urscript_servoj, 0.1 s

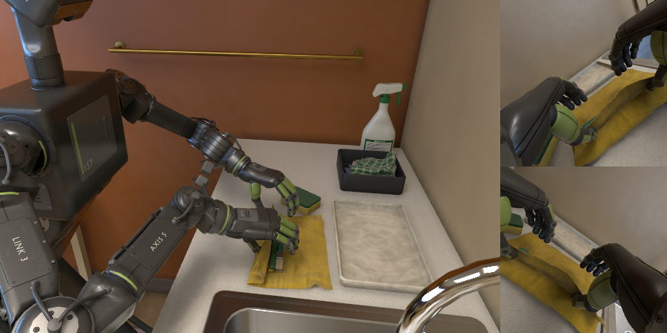R joints 57 42 -73 123 12 -65 74, 506 -66 967, 38 22 -90, 89 18 42, 50, tips 15 15 124, 21 80 125, 4 80 125, -13 78 122, -27 79 110. L joints 44 36 -59 123 10 -68 62, 504 54 968, 38 -22 -90, -89 19 -42, 51, tips 15 -14 124, 21 -80 125, 4 -80 126, -13 -78 122, -28 -79 109. Torso joints 442. Base. Camera 538 -699 1483, -12 88 -46, 99 14 0
servoj([0.9924, 0.7397, -1.2774, 2.1456, 0.2035, -1.1347, 1.2983]) # right
rq_move(122) # right
set_thumb([0.015, 0.015, 0.124]) # right
set_index([0.021, 0.080, 0.125]) # right
set_middle([0.004, 0.080, 0.125]) # right
set_ring([-0.013, 0.078, 0.122]) # right
set_little([-0.027, 0.079, 0.110]) # right
servoj([0.7690, 0.6321, -1.0262, 2.1451, 0.1734, -1.1898, 1.0801]) # left
rq_move(120) # left
set_thumb([0.015, -0.014, 0.124]) # left
set_index([0.021, -0.080, 0.125]) # left
set_middle([0.004, -0.080, 0.126]) # left
set_ring([-0.013, -0.078, 0.122]) # left
set_little([-0.028, -0.079, 0.109]) # left
set_torso([0.442])
set_base([0.000, 0.000, 0.0000])

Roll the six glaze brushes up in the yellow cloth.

servoj([0.9900, 0.7431, -1.2780, 2.1501, 0.2032, -1.1330, 1.2977]) # right
rq_move(146) # right
set_thumb([0.015, 0.020, 0.124]) # right
set_index([0.021, 0.075, 0.125]) # right
set_middle([0.004, 0.076, 0.125]) # right
set_ring([-0.013, 0.073, 0.122]) # right
set_little([-0.027, 0.076, 0.110]) # right
servoj([0.7645, 0.6298, -1.0250, 2.1504, 0.1705, -1.2040, 1.0861]) # left
rq_move(146) # left
set_thumb([0.015, -0.018, 0.124]) # left
set_index([0.021, -0.076, 0.125]) # left
set_middle([0.004, -0.074, 0.126]) # left
set_ring([-0.013, -0.074, 0.122]) # left
set_little([-0.028, -0.075, 0.109]) # left
set_base([0.000, 0.000, -0.0003])
